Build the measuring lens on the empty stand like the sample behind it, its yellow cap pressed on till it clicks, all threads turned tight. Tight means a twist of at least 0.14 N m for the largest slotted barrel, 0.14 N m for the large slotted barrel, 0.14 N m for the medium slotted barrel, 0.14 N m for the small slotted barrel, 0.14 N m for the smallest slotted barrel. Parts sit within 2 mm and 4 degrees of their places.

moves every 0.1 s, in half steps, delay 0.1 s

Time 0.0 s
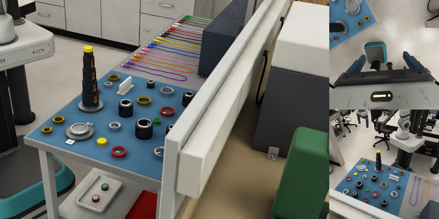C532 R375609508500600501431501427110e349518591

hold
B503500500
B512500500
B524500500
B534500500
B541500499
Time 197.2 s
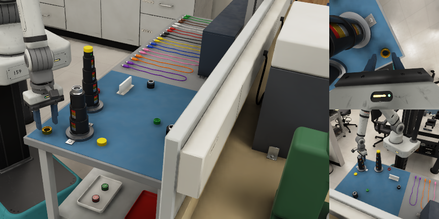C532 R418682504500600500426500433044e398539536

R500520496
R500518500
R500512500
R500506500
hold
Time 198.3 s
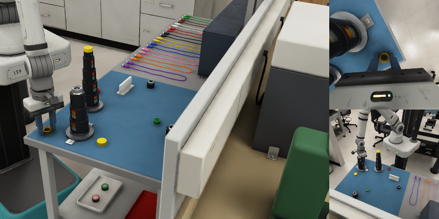C532 R418687503500600500426500433031e400542532

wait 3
R500482502
R500464502
R506436506
R512416512
R522400520
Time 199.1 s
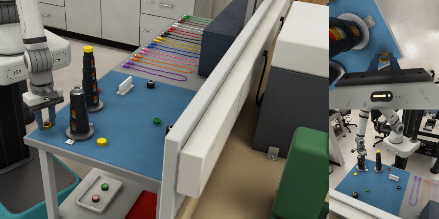C532 R418681504500600500426500433030e397538537

R530394524
R538394522
R546396518
R556402512
R564408502
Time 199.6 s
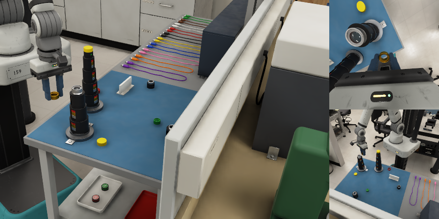C532 R426655509500600500426500433030e390525556

R570426485
R568448471
R552480468
R532502472
R514514486
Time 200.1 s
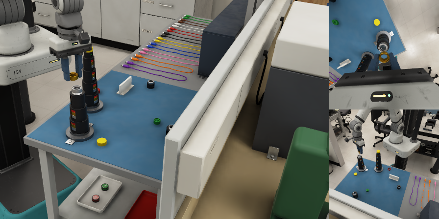C532 R441639507500600500426500432030e392524560

R506512494
hold
hold
hold
hold
hold
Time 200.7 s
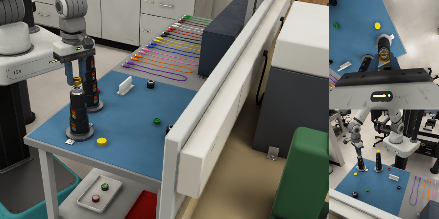C532 R444641504500600500426500432030e394526558

R500510500
R500518500
R500520500
R500516500
R498512502
hold
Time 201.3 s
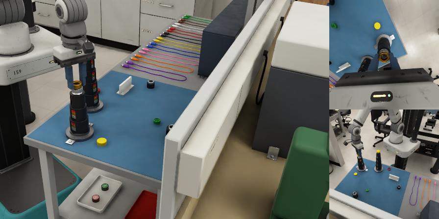C532 R444645504500600500426500432030e396527557

R500504500
hold
hold
R500500500
hold
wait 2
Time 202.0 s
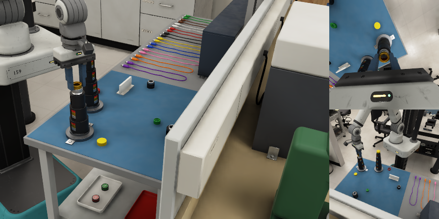C532 R444645504500600500426500432030e396527556

R500500500500500500510
hold
hold
hold
R500494500500500500504
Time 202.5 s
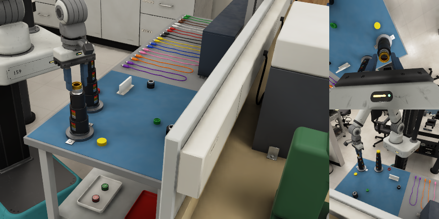C532 R444645504500600500426500432040e396527556

R500482500
R492470504
R476464516
R458464532
R440466554
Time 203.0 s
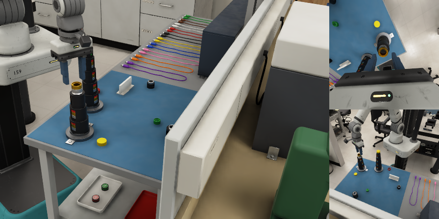C532 R441639506500600500426500432044e393525559

R429472573
R429482587
R439490594
R453498602
R469506608
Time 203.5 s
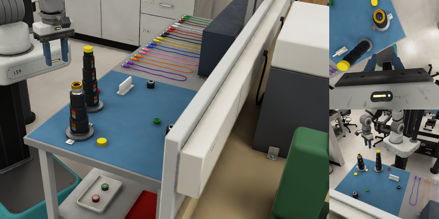C532 R426635523501600500426500432044e378517576

R491516610
R513526608
R535536600
R549544592
R561554582
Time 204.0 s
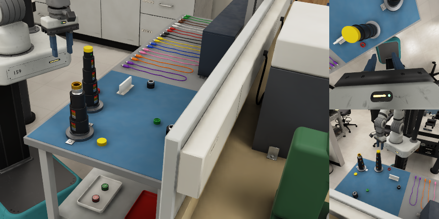C532 R424640551500600499426499433044e370515587

R565564572
R568574561
R566582551
R560592540
R552596530502500498500
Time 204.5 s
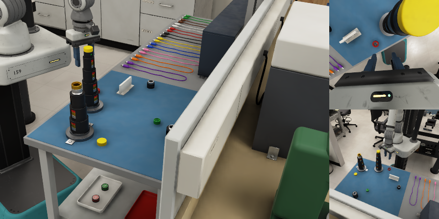C532 R439658568499600499426499433044e390519583

R540596520
R526588514
R512568506
R506546502
R502528500
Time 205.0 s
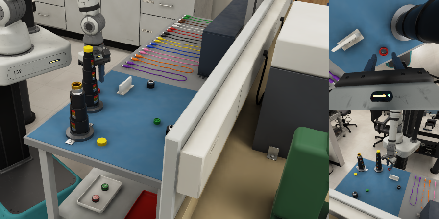C532 R446678572500600500426500433044e417531579

R500518502
hold
R500502500
hold
hold
hold
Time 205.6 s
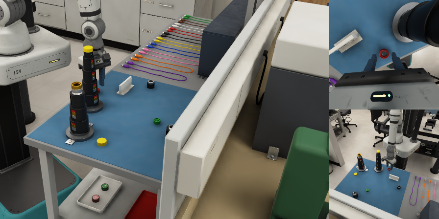C532 R446682572500600500426500433044e421534578

R500514500
R500526500
R500530500
R500522500
hold
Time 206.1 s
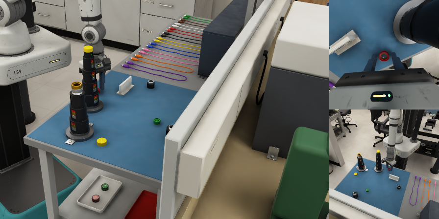C532 R446686572500600500426500433044e425537577

hold
hold
R498500502500500500475
hold
R500500500
hold
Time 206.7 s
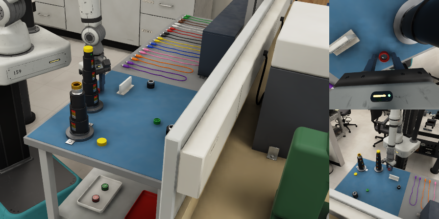C532 R446687572500600500426500433044e426538577

hold
hold
hold
hold
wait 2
R500484500
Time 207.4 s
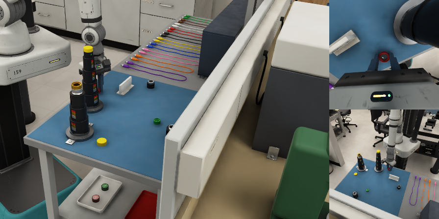C532 R446687572500600500426500433030e426538576

R498464500
R494436498
R490416494
R482400488
R470394484
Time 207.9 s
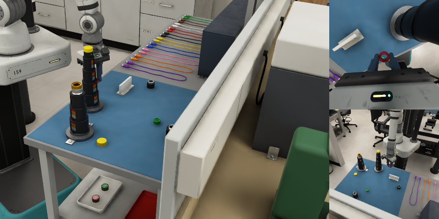C532 R445673571500600500426500432030e415530579

R458396476
R452402468
R446410456
R440416448
R438426438
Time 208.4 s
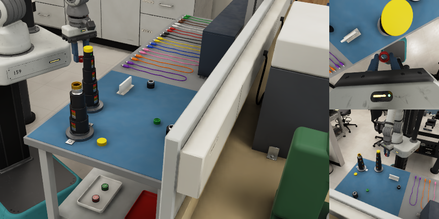C532 R434649563501600501426501433030e384517584

R439436428
R447446414
R455456402
R473468392498500502500
R493480386
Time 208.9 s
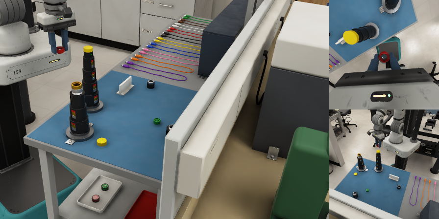C532 R421634543501600501426502433030e368515589

R517492386
R537500388
R555508396
R565512405
R569516419
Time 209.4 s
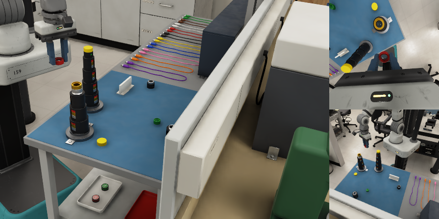C532 R430633517500600501426501432030e379518574

R567516433
R554518454
R538516472
R520514488
R508512496
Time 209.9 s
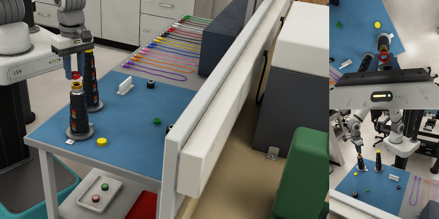C532 R444637504500600500426500432030e392524560

hold
hold
hold
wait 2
R498510500
R498518502
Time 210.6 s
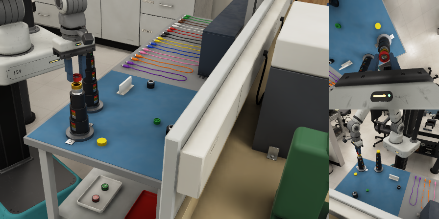C532 R444638504500600500426500432030e393525559

R498520502
R500514500
R500510500
R500508500
hold
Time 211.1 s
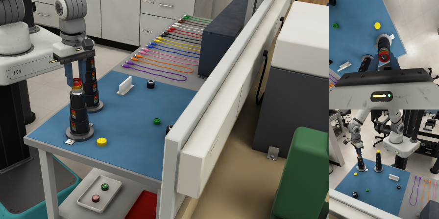C532 R444642504500600500426500432030e395526558

hold
R500500500
hold
hold
hold
R500500500500500500510
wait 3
R500494500500500500511
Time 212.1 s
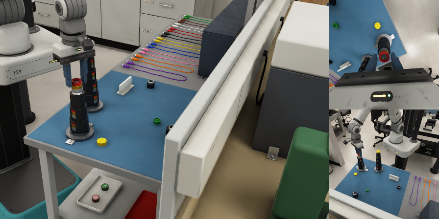C532 R444642504500600500426500432040e395526558

R500482500
R508470500
R524464500
R548470498
R576488495
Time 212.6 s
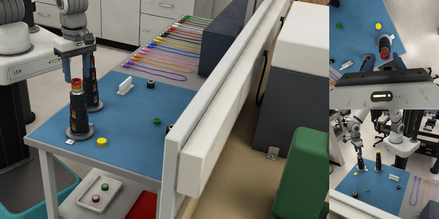C532 R446637504500600500426500433051e394525559

R598506493
R608522493
R610534493
R606542495
R606548495
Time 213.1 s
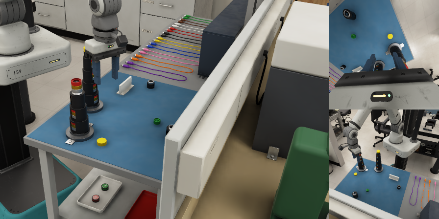C532 R469639504500600500426500432051e408533554

R602552495
R600556493
R598560493
R596564493
R594568495
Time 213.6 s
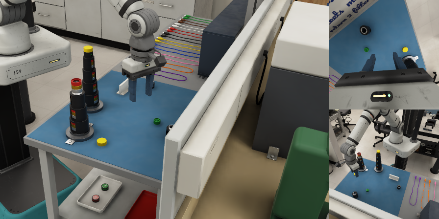C532 R495652503500600501426500432051e427550549

R586568495
R576566495
R562560496
R542548498
R524534498
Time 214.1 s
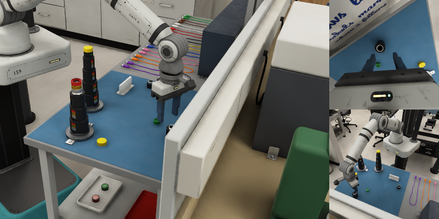C532 R515668503500600501426500432051e442572545

R510520498
R502512500
hold
hold
R500498500
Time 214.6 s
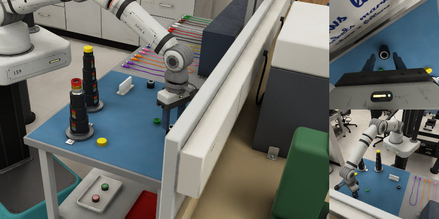C532 R518674503500600500426500432051e445578545

hold
hold
R500512500
R500526500
R500538500
R500540500
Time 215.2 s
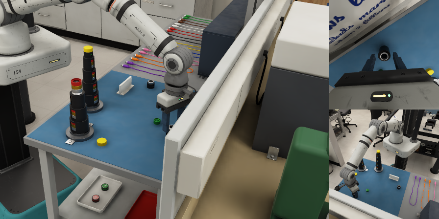C532 R519677503500600500426500432051e445579544

R498532500
R500522500
hold
hold
hold
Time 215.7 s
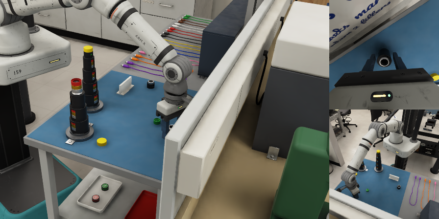C532 R519683503500600500426500432051e446584544

R498500500500500500475
hold
hold
hold
hold
hold
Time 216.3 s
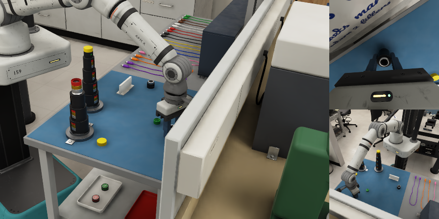C532 R519684503500600500426500432037e446583544

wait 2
R496484500
R488468500
R470446502
R450432504
R434422505
R424420505
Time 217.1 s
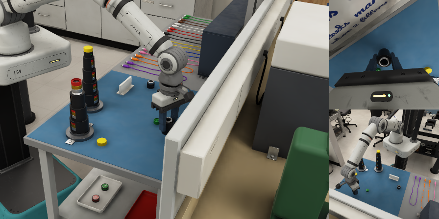C532 R513675503500600500426500432037e442573545

R418422505
R414424505
R410426505500500502500
R410428505
R408430505
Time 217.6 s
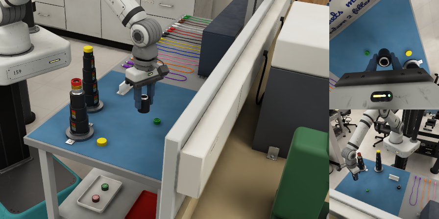C532 R493655503501600500426500432037e426550548

R408434507
R404436507
R404440505
R400444505
R400448505
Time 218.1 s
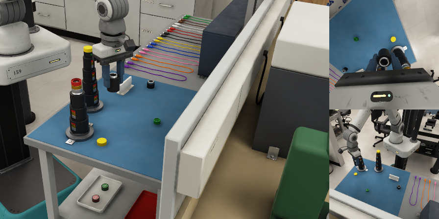C532 R469639504500600500426500432037e408533555

R404458507
R416468505
R436484502
R456496502
R476506502
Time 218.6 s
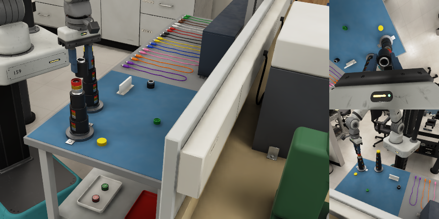C532 R447630504500600500426500432037e392524562

R492510500
hold
hold
hold
hold
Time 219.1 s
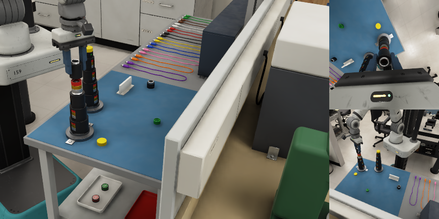C532 R444631504500600500426500432037e391523562

R500500500
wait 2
R498502502
R498506502
R498510502
R500512500
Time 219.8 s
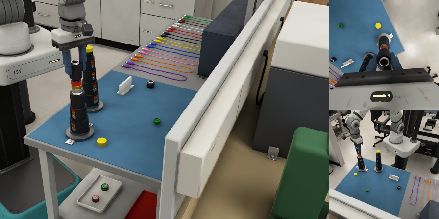C532 R444632504500600500426500432037e391523562

R500512500
R500510500
R500510500
R500510500
R500512500
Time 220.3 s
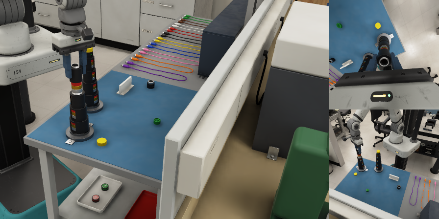C532 R444635504500600500426500432037e392524561

R500510500
R500510500
R500510500
R500510500
R500510500
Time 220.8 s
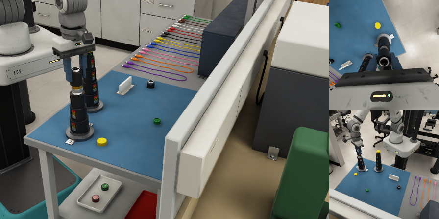C532 R444638504500600500426500433037e393525559

R500510500
R500512502
R500512502
R498510500
R498510500
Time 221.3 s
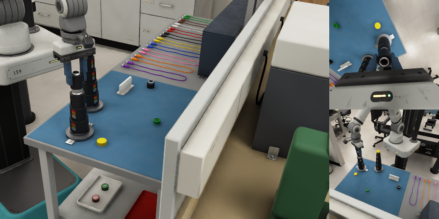C532 R444641504500600500426500433037e394526558

R500514500
R500500500500500500500
hold
hold
hold
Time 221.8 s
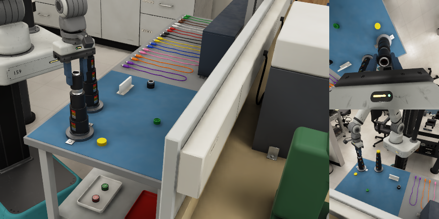C532 R444641504500600499426500433037e394525559

hold
hold
R500504500
R500506500
hold
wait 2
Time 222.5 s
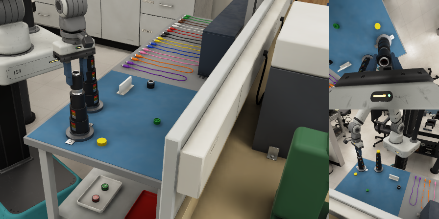C532 R444641504500600499426500433037e394525558

R498504500
R498500500
R500498500
R500498500
hold
R500502500
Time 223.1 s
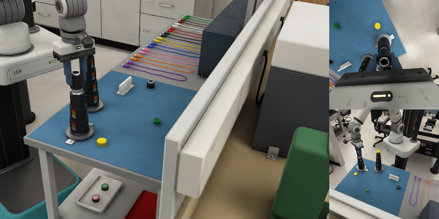C532 R444641504500600500426500433037e394525558

R500506500
R500510500
R500514500502500500500
R500520500
R500500500502500500500
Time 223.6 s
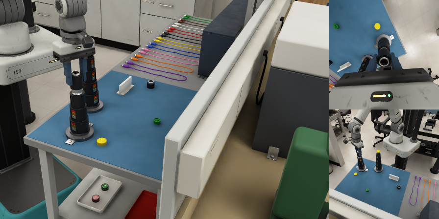C532 R444641504501600499426500433037e394525558

hold
hold
hold
hold
hold
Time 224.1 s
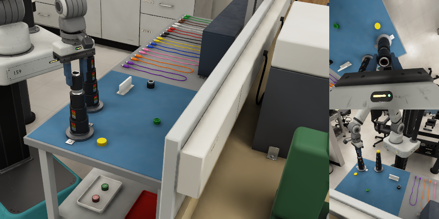C532 R444641504501600500426500433037e394526558

R500502502
R500504502
R500504500
R500502500
hold
hold
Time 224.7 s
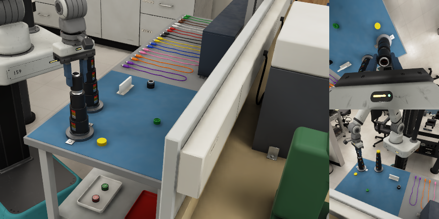C532 R444642504500600500426500433037e394526558

hold
R500500500
R500502500
R500506500
R500508500
R500510500
R500510500
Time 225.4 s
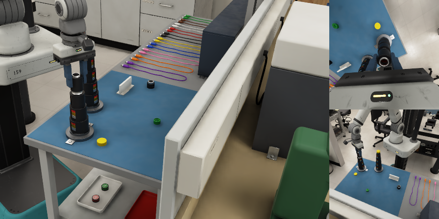C532 R444643504501600500426500433037e395526558

R500510500
hold
hold
hold
R500500500500546500500
